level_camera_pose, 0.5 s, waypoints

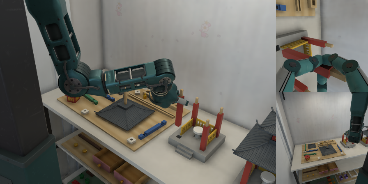R 162 522 865, 56 56 62, 70 -72 2, 9, tips 0 -6 152, 6 3 153, -23 13 151. Base. Camera 732, 1 50 87, 100 -2 0
R540630466556556562570428502009t500500500i500500500m500500500 B500500500

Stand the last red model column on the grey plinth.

R540642466556556561570428502007t500517490i476486482m520488489
